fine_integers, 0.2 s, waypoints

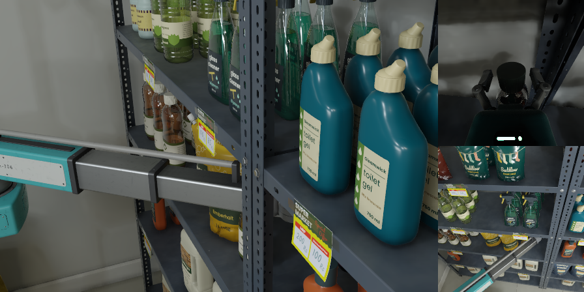R 874 -550 246, 99 13 2, 13 -99 0, 62. Camera 195 -1419 828, 32 85 -42, 93 -37 -3
87391,-54998,24581,-21280,-1423,-21761,6181

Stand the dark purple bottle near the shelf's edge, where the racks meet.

87404,-55003,24611,-21291,-1423,-21751,2181
